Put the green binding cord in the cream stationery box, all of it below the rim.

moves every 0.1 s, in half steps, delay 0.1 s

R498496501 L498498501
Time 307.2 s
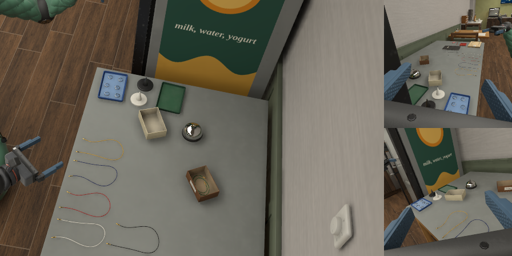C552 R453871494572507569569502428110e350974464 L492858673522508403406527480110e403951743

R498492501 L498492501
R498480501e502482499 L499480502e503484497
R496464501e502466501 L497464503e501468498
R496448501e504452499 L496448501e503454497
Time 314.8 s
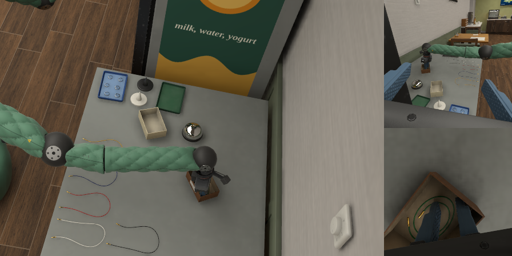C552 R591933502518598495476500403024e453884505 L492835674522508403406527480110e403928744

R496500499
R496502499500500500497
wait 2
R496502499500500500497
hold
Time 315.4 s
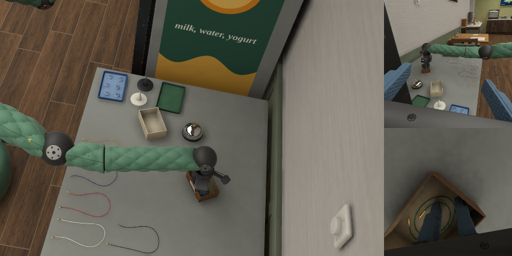C552 R591933502518598495476500403019e453883506 L492835674522508403406527480110e403928744

R496502499500500500497
hold
R496502499499500498497
hold
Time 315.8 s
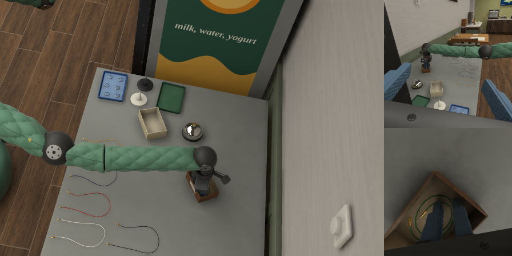C552 R591933502518598495476499403013e453884506 L492835674522508403406527480110e403928744

R495502497500500500497
hold
R495502497500500500497
hold
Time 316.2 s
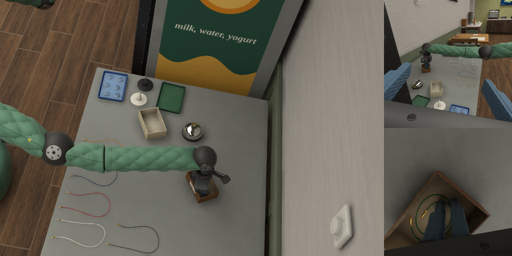C552 R591933502518598495476499403005e453884506 L492835674522508403406527480110e403928744

R495502497500500500497
hold
hold
hold
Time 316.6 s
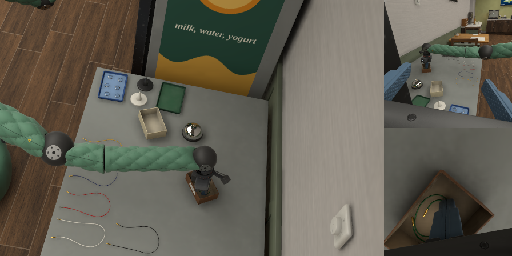C552 R591933502518598495476499403000e453884506 L492835674522508403406527480110e403928744

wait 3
R495494497
R496484499
R496466499501500498500
R496444499501500496500
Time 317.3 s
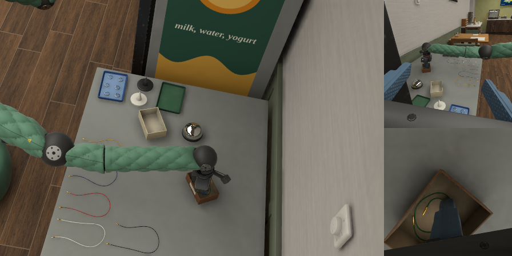C552 R591930502519598495476500403000e453883504 L493836674522508403406527480110e403928744

R495422497498500492500
R496406499497500489500e504484499
R496396501497502484500e499486490
R497396503496502480500e495490485
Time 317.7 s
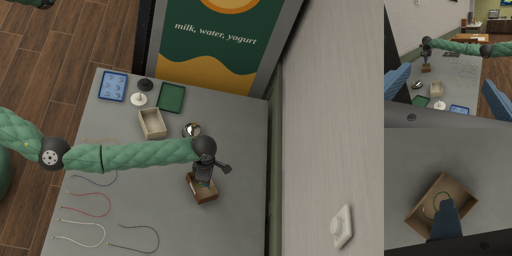C552 R590912503527596493476500403000e451883498 L492835674522508403406527480110e403928744

R490398509496502478500e492498480
R484402522495502476500e490506480
R474412533493502477500e487502472
R468424545494502481500e487494471
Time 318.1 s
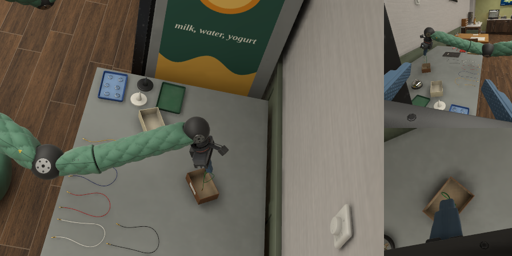C552 R587890508544589487474499403000e446884490 L492835674522508403406527480110e403928744

R464442548497502484500e490500480
R468458545498502488500
R475474535500500492500
R485482521498500494500
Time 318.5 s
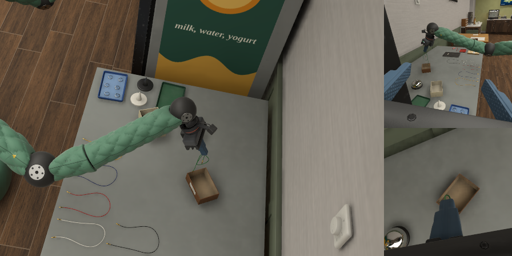C552 R581883516551585486473500404000e443885485 L492835674522508403406527480110e403928744

R492490507
hold
hold
hold
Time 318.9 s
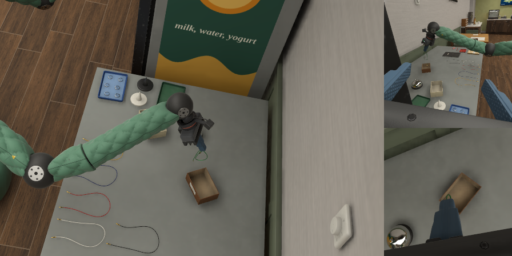C552 R581882517551585485473499404000e443885484 L493835674522508403406527480110e403928744

hold
hold
hold
hold
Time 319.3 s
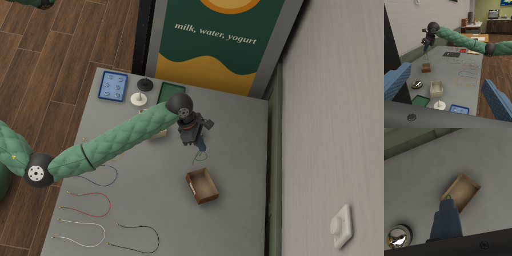C552 R581882517551585485473499404000e443885484 L492835674522508403406527480110e403928744

hold
hold
hold
hold
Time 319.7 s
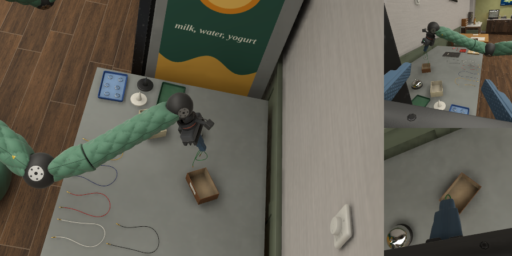C552 R581882517551585485473499404000e443885484 L492835674522508403406527480110e403928744

hold
hold
hold
R494496506
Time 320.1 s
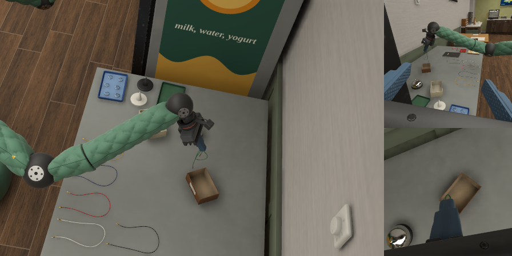C552 R581882517551585485473499404000e443885484 L492835674522508403406527480110e403928744

R489498514
R481498527500502500500
R472500538499504498500
R462500555499506498500e501502502
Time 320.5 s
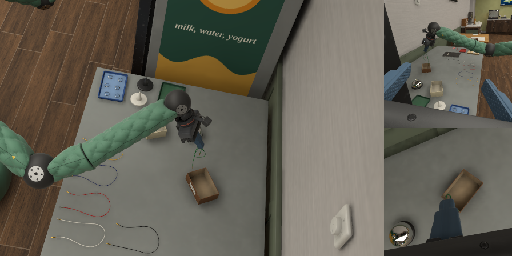C552 R577882522551584484471499404000e443887485 L492835674522508403406527480110e403928744

R454502568499506498500e500498500
R448500576499506498500e502494501
R442504584502506499500e506494506
R441504589502508499500e508486506
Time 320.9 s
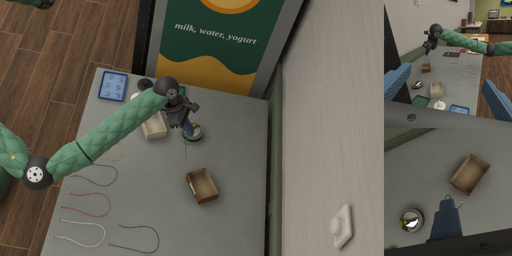C552 R565884540552584481466500406000e442886482 L492835674522508403406527480110e403928744

R441504589499508498500e511480507
R441502589499508498500e515468508
R441502587500506500500e517462509
R439502589500506500500e520466519
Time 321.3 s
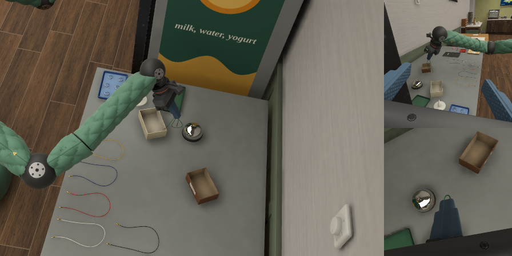C552 R554885559552582478461499408000e444879482 L492835674522508403406527480110e403928744

R439504587502508499500e523472527
R443502582501508498500e522462523
R449502574499506498500e525454526
R459500558500504500500e521468527
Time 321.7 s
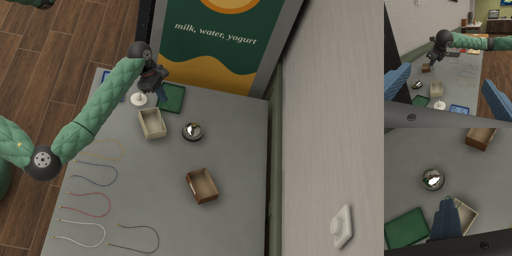C552 R544886574552581475457500410000e447871485 L493835674522508403406527480110e403928744

R466500548e519478528
R478498530502502499500e514476519
R484498517500502500500e510480514
Re508490512
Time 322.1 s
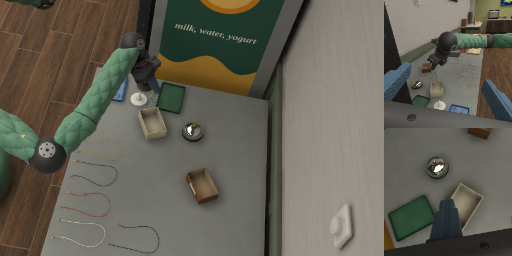C552 R539887581552581474455500411000e450865487 L493835674522508403406527480110e403928744

R496498501
hold
hold
hold
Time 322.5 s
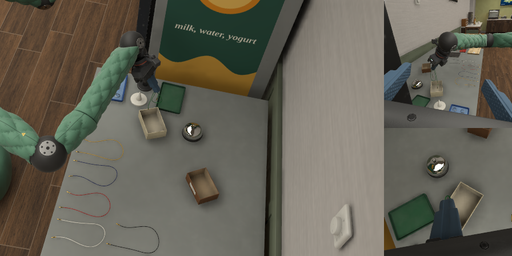C552 R539887582552582474455500411000e450865487 L492835674522508403406527480110e403928744

hold
hold
hold
hold
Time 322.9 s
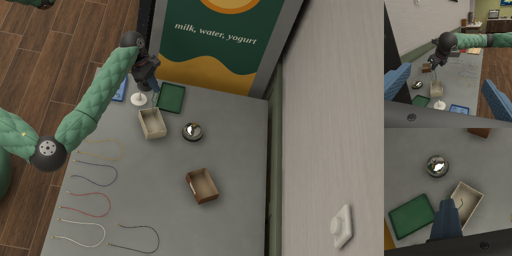C552 R539887582552582474455500410000e450865487 L492835674522508403406527480110e403928744

hold
hold
hold
hold
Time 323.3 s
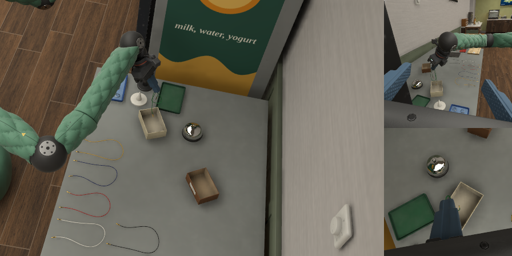C552 R539887582552582474455500410000e450865487 L492835674522508403406527480110e403928744

hold
hold
hold
hold
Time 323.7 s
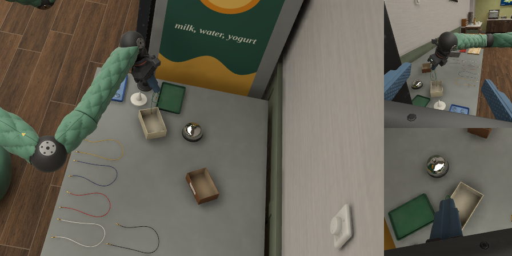C552 R539887582552582474455500410000e450865487 L492835674522508403406527480110e403928744

R498512499
R496528501
R495552497
R495570491502502499500
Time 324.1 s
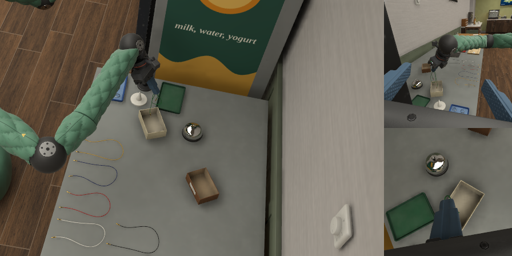C552 R538893582552582474455500410000e449868487 L492835674522508403406527480110e403928744

R497574476
R498570465
R499568463
R501570468
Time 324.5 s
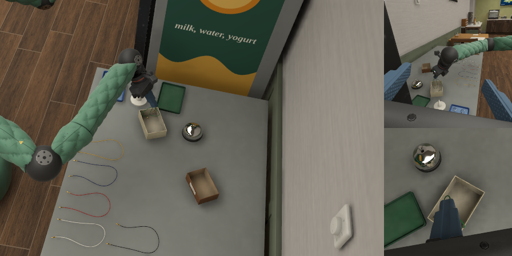C552 R538910576552582474455501411000e445875483 L492835674522508403406527480110e403928744

R508570470
R511570474
R511560480
R508554485e495522504
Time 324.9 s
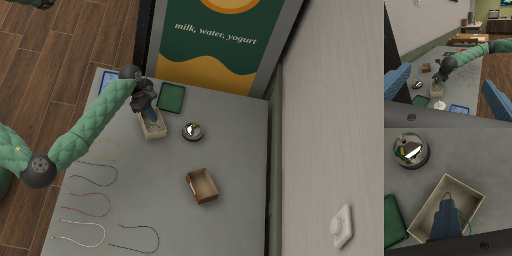C552 R541923571551582474455500411000e442882480 L493835674522508403406527480110e403928744

R505536490
R502524493
R499512498
R498502499
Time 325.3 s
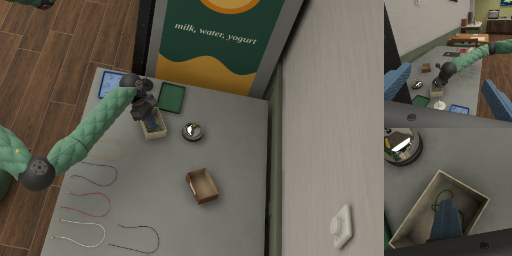C552 R542930570552582474455500411000e441884480 L492835674522508403406527480110e403928744

hold
hold
hold
hold
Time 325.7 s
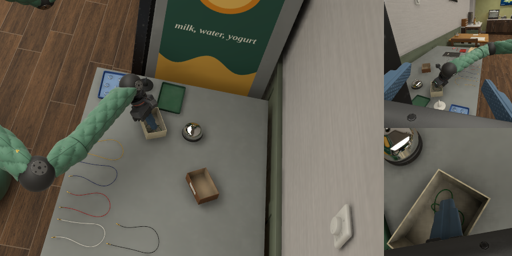C552 R541930570552582474455500411000e441884480 L492835674522508403406527480110e403928744

hold
hold
hold
hold
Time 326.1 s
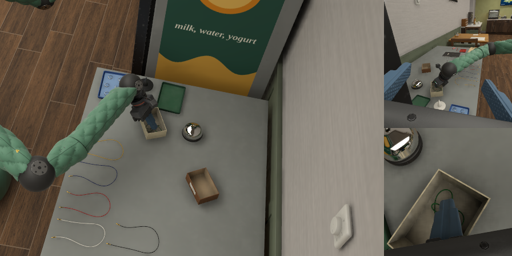C552 R541930570552582474455501411000e441884480 L492835674522508403406527480110e403928744

hold
hold
hold
hold
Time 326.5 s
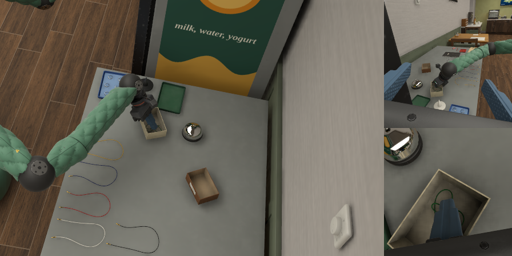C552 R541930570552582474455501411000e441884480 L492835674522508403406527480110e403928744

hold
hold
hold
hold
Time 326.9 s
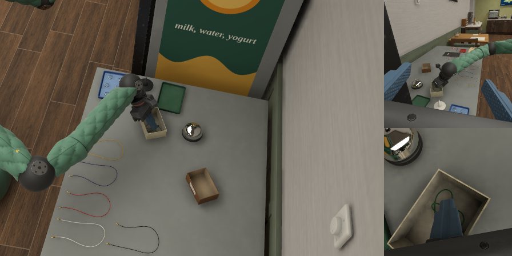C552 R541930570552582474455501411000e441884480 L492835674522508403406527480110e403928744

hold
hold
hold
hold
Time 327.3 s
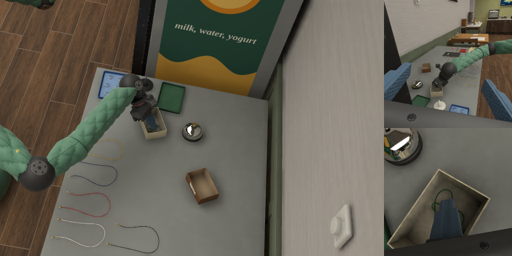C552 R541930570552582474455501411000e441884480 L492835674522508403406527480110e403928744

hold
hold
hold
hold
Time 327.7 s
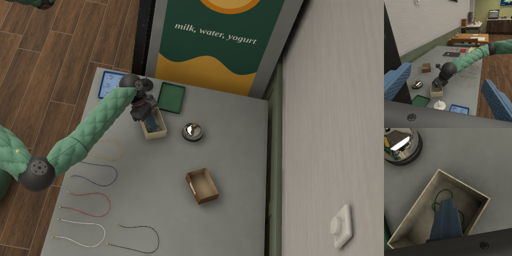C552 R541930570552582474455501411000e441884480 L492835674522508403406527480110e403928744

hold
hold
hold
hold
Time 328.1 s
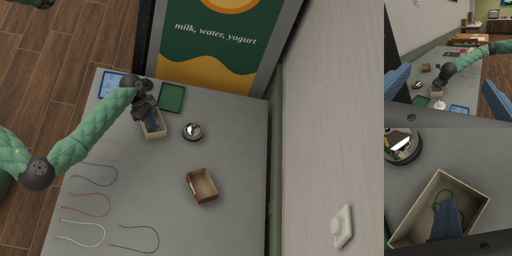C552 R541930570552582474455501411000e441884480 L492835674522508403406527480110e403928744

hold
hold
R498498499500500500515
hold
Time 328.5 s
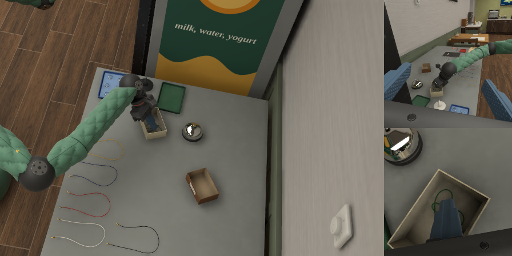C552 R541930570552582474455500411000e441884480 L492835674522508403406527480110e403928744

hold
R499496498
R496492499
R489480503
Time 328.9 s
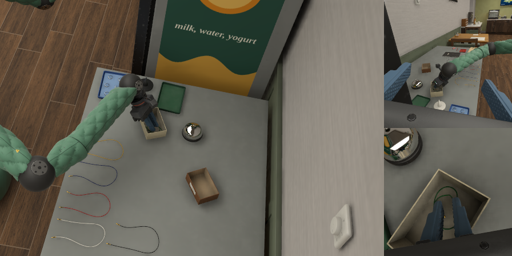C552 R541929570551582474455500411015e441884480 L493835674522508403406527480110e403928744

R480464508500500500504
R469440516
R468422520500500500540
R480404523500500500540
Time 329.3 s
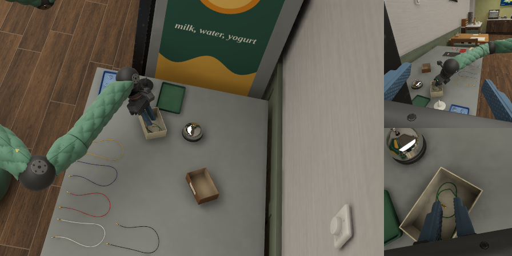C552 R536919573552582474455500411040e442880480 L492835674522508403406527480110e403928744

R492406521500500500540
R498424515500500500540
R498454509500500500530
R499476502
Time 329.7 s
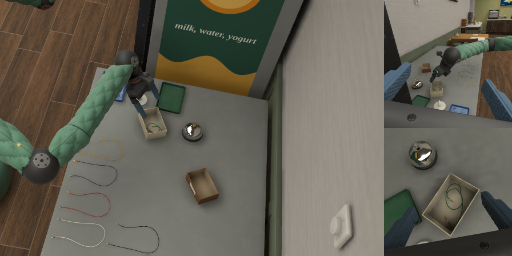C552 R535904577552582474455500411110e445874482 L493835674522508403406527480110e403928744

hold
hold
hold
hold
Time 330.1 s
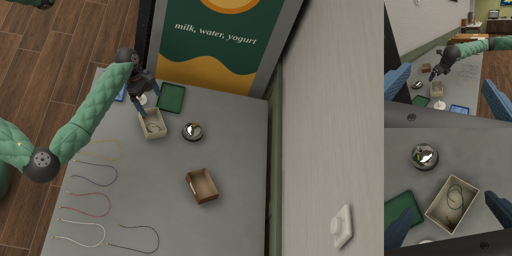C552 R535903577552582474455500411110e445874482 L492835674522508403406527480110e403928744

hold
hold
hold
hold
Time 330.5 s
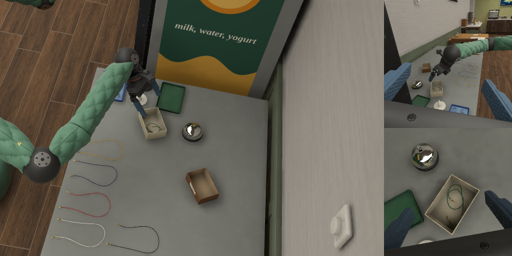C552 R535903577552582474455500411110e445874482 L492835674522508403406527480110e403928744

hold
hold
hold
hold
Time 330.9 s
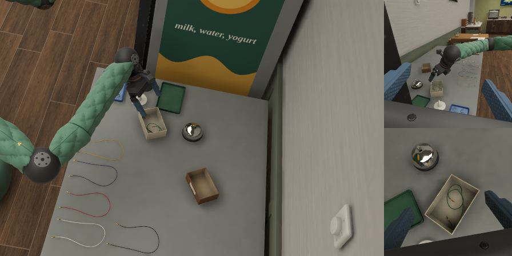C552 R535903577552582474455500411110e445874482 L492835674522508403406527480110e403928744

hold
hold
hold
hold
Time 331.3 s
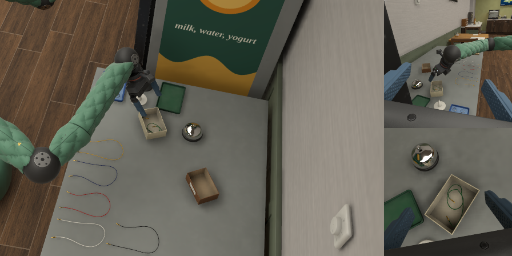C552 R535903577552582474455500411110e445874482 L492835674522508403406527480110e403928744

hold
hold
hold
hold
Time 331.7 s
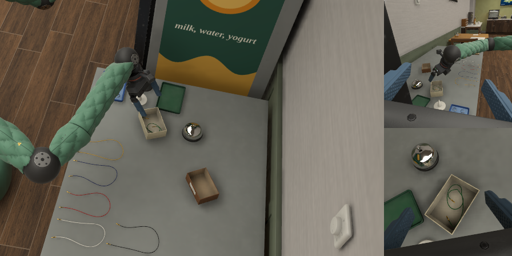C552 R535903577552582474455500411110e445874482 L492835674522508403406527480110e403928744

done
